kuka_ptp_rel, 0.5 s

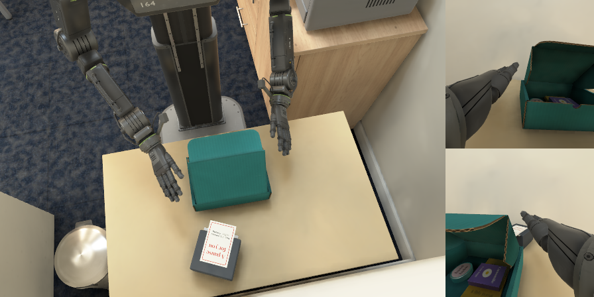R joints -15 20 -26 102 16 -10 43, 417 -59 131, 32 69 -65, 94 -15 29, 25, tips 47 87 63, 22 120 81, 3 129 86, -15 122 82, -33 102 73. L joints -33 18 -5 91 -25 25 84, 334 188 84, 48 -69 -55, -88 -32 -37, 25, tips 47 -87 62, 22 -121 81, 3 -128 85, -14 -122 82, -34 -103 72. Torso joints 880. Base. Camera 753 21 1051, -39 4 -92, 17 98 -3

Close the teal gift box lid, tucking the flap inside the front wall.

R: PTP_REL {A1 33.78, A2 2.05, A3 -24.46, A4 -12.81, A5 27.46, A6 -17.26, A7 -15.76}
R: GRIP(25.2)
L: PTP_REL {A1 -12.69, A2 1.84, A3 -2.81, A4 17.66, A5 -8.52, A6 -16.35, A7 -7.64}
